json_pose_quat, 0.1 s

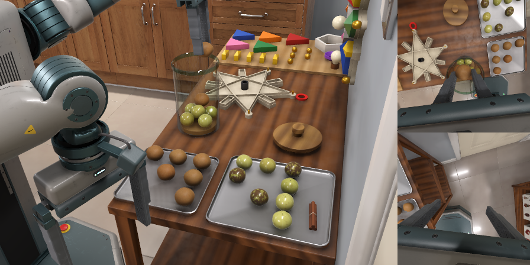R 605 -220 166, 0 0 -100, -27 -96 0, 128. L 495 343 248, 7 1 -100, 9 -100 0, 42. Base. Camera 925 -511 636, -39 73 -56, 90 44 -5
{"right": {"position": [0.605, -0.220, 0.166], "rotation": [0.001, 0.990, -0.138, 0.000], "gripper": 0.128}, "left": {"position": [0.495, 0.343, 0.248], "rotation": [0.002, -0.998, -0.046, -0.036], "gripper": 0.042}, "base": [0.000, 0.000, 0.000]}

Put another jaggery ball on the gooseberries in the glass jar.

{"left": {"position": [0.498, 0.342, 0.223], "rotation": [0.002, -0.998, -0.046, -0.037], "gripper": 0.040}}
